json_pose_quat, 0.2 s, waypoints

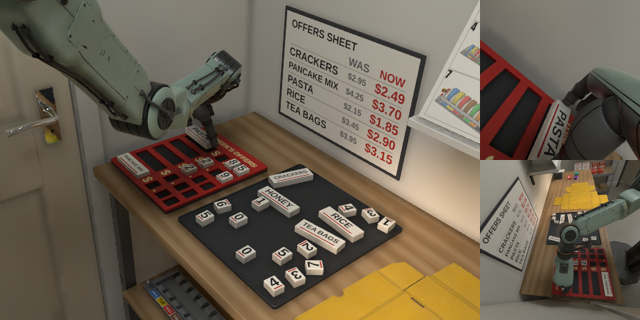R 480 545 53, 13 5 -99, -25 97 1, 74, tips 18 -8 149, 20 119 150, 8 53 84, -14 50 75. Camera 100 -685 775, 32 78 -53, 93 -36 2
{"arm": {"position": [0.480, 0.545, 0.053], "rotation": [0.069, -0.126, 0.989, 0.015], "gripper": 0.074, "thumb": [0.018, -0.008, 0.149], "index": [0.020, 0.119, 0.150], "middle": [0.008, 0.053, 0.084], "ring": [-0.014, 0.050, 0.075]}}

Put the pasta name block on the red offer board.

{"arm": {"position": [0.479, 0.550, 0.051], "rotation": [0.067, -0.148, 0.986, 0.022], "gripper": 0.059, "thumb": [0.018, -0.004, 0.149], "index": [0.020, 0.115, 0.151]}}
